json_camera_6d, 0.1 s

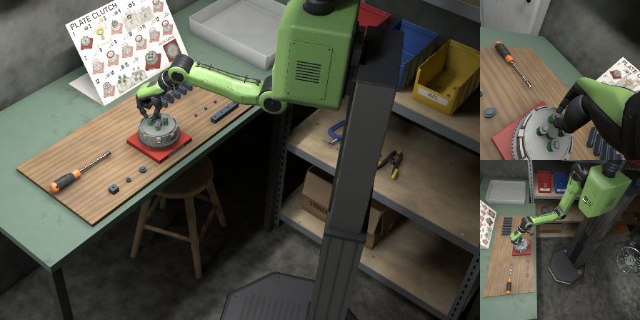R -282 -140 2081, -4 73 69, -95 -25 21, 4, tips 13 34 124, 15 60 126, 7 45 76, -10 40 68. Base. Camera 2317, 4 -73 -69
{"arm": {"position": [-0.282, -0.140, 2.081], "rotation": [-0.320, 0.641, -0.698, -0.947, -0.247, 0.207], "gripper": 0.004, "thumb": [0.013, 0.034, 0.124], "index": [0.015, 0.060, 0.126], "middle": [0.007, 0.045, 0.076], "ring": [-0.010, 0.040, 0.068]}, "base": [0.000, 0.000, 0.000]}

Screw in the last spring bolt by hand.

{"arm": {"position": [-0.282, -0.138, 2.082], "rotation": [-0.321, 0.641, -0.697, -0.946, -0.246, 0.209], "gripper": 0.011, "thumb": [0.014, 0.029, 0.124], "index": [0.016, 0.066, 0.126], "middle": [0.007, 0.045, 0.076], "ring": [-0.010, 0.040, 0.067]}, "base": [0.000, 0.000, 0.000]}
